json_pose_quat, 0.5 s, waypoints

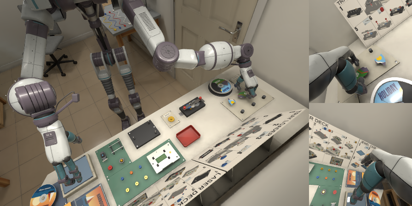R 798 -92 292, 0 0 -100, 100 0 0, 119, tips 21 -14 152, 30 130 154, 6 130 155. L 526 783 33, 4 1 -100, -97 -23 -4, 28, tips 24 -24 133, 25 -91 135, 8 -55 93. Base. Camera 1064 196 849, -61 5 -79, 21 97 -11
{"right": {"position": [0.798, -0.092, 0.292], "rotation": [0.000, -0.707, -0.707, 0.000], "gripper": 0.119, "thumb": [0.021, -0.014, 0.152], "index": [0.030, 0.130, 0.154], "middle": [0.006, 0.130, 0.155]}, "left": {"position": [0.526, 0.783, 0.033], "rotation": [0.013, -0.784, 0.620, -0.012], "gripper": 0.028, "thumb": [0.024, -0.024, 0.133], "index": [0.025, -0.091, 0.135], "middle": [0.008, -0.055, 0.093]}, "base": [0.000, 0.000, 0.000]}

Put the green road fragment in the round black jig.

{"left": {"position": [0.526, 0.783, 0.019], "rotation": [0.014, -0.784, 0.620, -0.012], "gripper": 0.029, "thumb": [0.024, -0.025, 0.134], "index": [0.025, -0.092, 0.135], "middle": [0.008, -0.055, 0.092]}}
